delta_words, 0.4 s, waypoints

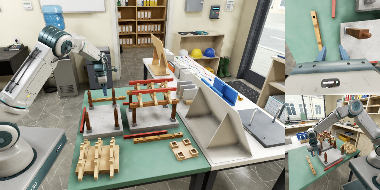R -233 536 993, 7 100 2, 19 0 -98, 42. Base. Camera 637, 0 49 87, 100 0 0

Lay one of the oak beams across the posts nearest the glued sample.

R left 20 down 45 away 61 tipnear 1 tipleft 4 B500500500
